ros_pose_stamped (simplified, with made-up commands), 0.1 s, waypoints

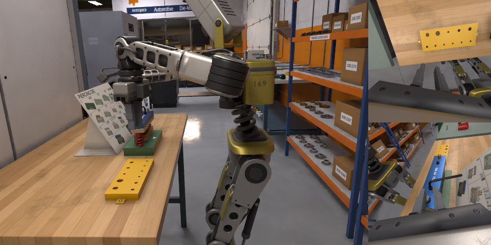R 433 -161 1038, -33 79 -52, 92 38 0, 18. L 335 385 1083, 0 0 -100, -35 -94 0, 23. Base. Camera 133 1147 1283, 8 -96 -25, -100 -7 -4
right_pose: {position: {x: 0.4332, y: -0.1610, z: 1.0378}, orientation: {x: -0.486, y: -0.725, z: -0.271, w: 0.406}}
right_gripper: {position: 0.0180}
left_pose: {position: {x: 0.3352, y: 0.3852, z: 1.0832}, orientation: {x: -0.984, y: 0.175, z: 0.000, w: 0.001}}
left_gripper: {position: 0.0234}
base: {forward: 0.0000, left: 0.0000, turn_left: 0.000}

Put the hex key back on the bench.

right_pose: {position: {x: 0.4307, y: -0.1495, z: 1.0309}, orientation: {x: -0.457, y: -0.744, z: -0.256, w: 0.416}}
left_pose: {position: {x: 0.3356, y: 0.3848, z: 1.0835}, orientation: {x: -0.984, y: 0.176, z: 0.000, w: 0.003}}
base: {forward: -0.0010, left: 0.0000, turn_left: -0.001}
